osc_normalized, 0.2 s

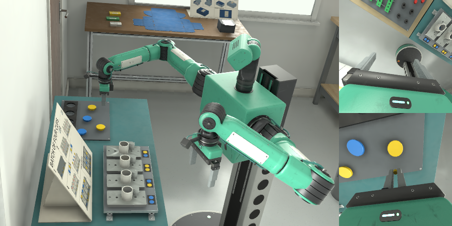R 449 -584 49, 0 0 -100, -33 -94 0, 11. L 473 378 337, 0 0 -100, 0 -100 0, 110. Camera 1174 1302 1228, -44 -74 -51, -89 45 12

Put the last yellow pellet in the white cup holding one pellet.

[0.036, 0.271, 0.078, 0.000, 0.000, 0.000, 1.00, 0.002, 0.002, -0.002, 0.000, 0.000, 0.000, -1.00]
